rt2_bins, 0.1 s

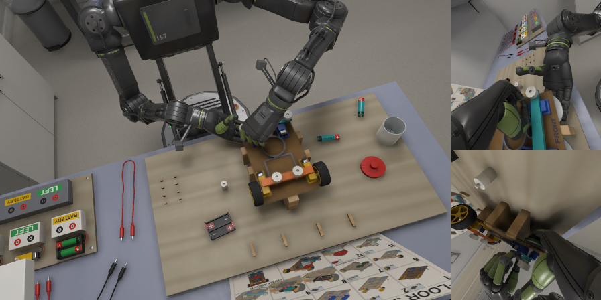R 487 130 941, 45 79 42, 14 40 -90, 96, tips 15 -26 115, 20 115 118, 4 114 119, -12 116 114, -28 116 93. L 511 141 927, 0 -1 -100, -35 94 -1, 0, tips 17 -40 105, 20 -50 106, 7 -45 63, -10 -43 56, -22 -42 51. Base. Camera 930 26 1712, -46 2 -89, 26 96 -11

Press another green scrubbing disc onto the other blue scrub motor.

0 128 129 129 128 128 128 0 128 128 128 129 130 127 128 132 127 128 129 128 128 128 128 128 128 129 128 128 128 255 128 128 128 128 128 128 128 128 128 128 128 128 128 128 128 128 128 128
